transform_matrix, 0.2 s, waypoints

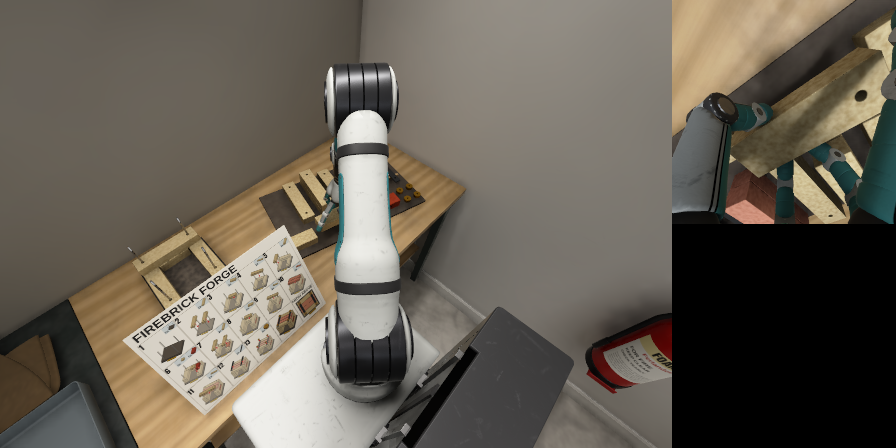R 457 -359 91, 0 0 -100, 97 -25 0, 47, tips 0 -30 146, 112 -36 129, 18 27 146, -18 27 146, -111 -36 130. Base. Camera -5 131 900, 43 -43 -80, -70 -71 0
matrix: 0.247 0.969 0.000 0.457 0.969 -0.247 0.002 -0.359 0.002 -0.001 -1.000 0.091; gripper: 0.047; thumb: 0.000 -0.030 0.146; index: 0.112 -0.036 0.129; middle: 0.018 0.027 0.146; ring: -0.018 0.027 0.146; little: -0.111 -0.036 0.130
base: 0.000 0.000 0.000

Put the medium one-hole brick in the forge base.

matrix: 0.156 0.988 -0.002 0.468 0.988 -0.156 0.003 -0.330 0.003 -0.002 -1.000 0.133; gripper: 0.033; thumb: 0.000 0.000 0.128; index: 0.111 -0.036 0.130; middle: 0.002 0.002 0.131; ring: -0.002 0.003 0.132
